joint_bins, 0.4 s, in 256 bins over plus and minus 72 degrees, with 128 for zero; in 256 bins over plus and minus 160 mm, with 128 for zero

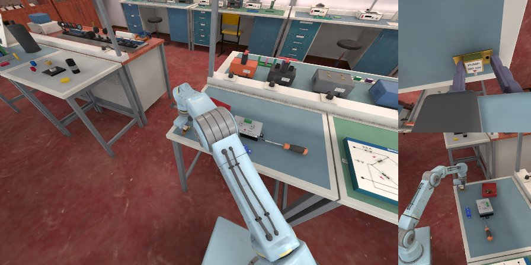R joints -55 58 -13 56 -9 79 114, 496 517 21, -1 1 -100, -100 5 1, 44. Torso joints 413. Camera 11 218 599, 60 28 -75, 42 -91 0

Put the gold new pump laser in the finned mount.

128 128 128 128 128 128 128 89 128
